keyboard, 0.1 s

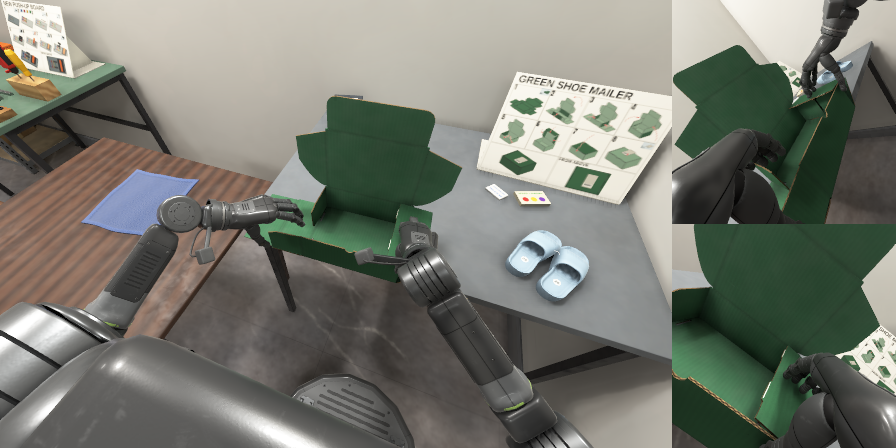R 150 535 341, 1 97 26, 23 -25 94, 85, tips 15 0 125, 20 99 125, 4 101 124, -13 91 121, -27 92 108. L -131 520 382, 37 92 17, -84 40 -37, 85, tips 15 3 124, 21 -97 125, 4 -97 125, -12 -97 122, -27 -94 107. Base. Head 20 51. Camera 625, 0 79 62, 100 1 0

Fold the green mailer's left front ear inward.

R> x15 L> d2 f7 w3 e1 x1
